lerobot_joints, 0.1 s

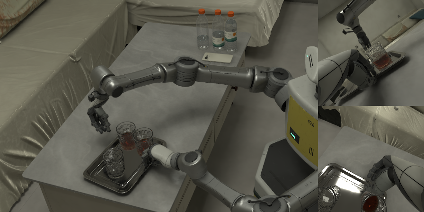R joints 96 49 -73 43 88 -94 74, 808 -375 561, -14 44 -88, 50 -74 -45, 19, tips 16 33 134, 25 68 135, 6 68 135, -11 69 132. L joints 82 30 -83 92 6 -23 84, 689 -204 475, 36 -51 -78, -44 65 -62, 4, tips 16 -35 134, 25 -55 134, 6 -56 134, -11 -54 131. Torso joints 102. Camera 1039 1038 1754, -25 -75 -62, -92 39 -10
{"right_j1.pos": 95.7, "right_j2.pos": 48.6, "right_j3.pos": -73.0, "right_j4.pos": 43.2, "right_j5.pos": 87.9, "right_j6.pos": -93.6, "right_j7.pos": 73.9, "right_grip.pos": 18, "right_thumb_x.pos": 15.7, "right_thumb_y.pos": 33.1, "right_thumb_z.pos": 134.5, "right_index_x.pos": 24.6, "right_index_y.pos": 68.1, "right_index_z.pos": 135.1, "right_middle_x.pos": 6.5, "right_middle_y.pos": 68.1, "right_middle_z.pos": 135.0, "right_ring_x.pos": -11.0, "right_ring_y.pos": 68.8, "right_ring_z.pos": 131.6, "left_j1.pos": 81.6, "left_j2.pos": 29.8, "left_j3.pos": -82.7, "left_j4.pos": 92.0, "left_j5.pos": 5.9, "left_j6.pos": -22.7, "left_j7.pos": 84.1, "left_grip.pos": 4, "left_thumb_x.pos": 16.0, "left_thumb_y.pos": -34.9, "left_thumb_z.pos": 133.9, "left_index_x.pos": 24.6, "left_index_y.pos": -55.1, "left_index_z.pos": 134.1, "left_middle_x.pos": 5.8, "left_middle_y.pos": -55.5, "left_middle_z.pos": 133.8, "left_ring_x.pos": -10.9, "left_ring_y.pos": -53.7, "left_ring_z.pos": 130.6, "t1.pos": 101.8}

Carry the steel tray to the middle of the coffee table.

{"right_j1.pos": 92.9, "right_j2.pos": 47.8, "right_j3.pos": -72.7, "right_j4.pos": 43.1, "right_j5.pos": 86.8, "right_j6.pos": -90.8, "right_j7.pos": 74.0, "right_grip.pos": 18, "right_thumb_x.pos": 15.8, "right_thumb_y.pos": 32.5, "right_thumb_z.pos": 133.8, "right_index_x.pos": 24.8, "right_index_y.pos": 67.8, "right_index_z.pos": 134.5, "right_middle_x.pos": 7.1, "right_middle_y.pos": 68.0, "right_middle_z.pos": 135.2, "right_ring_x.pos": -11.0, "right_ring_y.pos": 68.8, "right_ring_z.pos": 131.6, "left_j1.pos": 82.2, "left_j2.pos": 30.0, "left_j3.pos": -83.0, "left_j4.pos": 92.3, "left_j5.pos": 6.6, "left_j6.pos": -22.9, "left_j7.pos": 84.2, "left_grip.pos": 0, "left_thumb_x.pos": 18.8, "left_thumb_y.pos": -63.4, "left_thumb_z.pos": 122.5, "left_index_x.pos": 21.9, "left_index_y.pos": -41.7, "left_index_z.pos": 127.2, "left_middle_x.pos": 5.6, "left_middle_y.pos": -48.7, "left_middle_z.pos": 130.1, "left_ring_x.pos": -10.6, "left_ring_y.pos": -50.0, "left_ring_z.pos": 128.8, "t1.pos": 101.6}
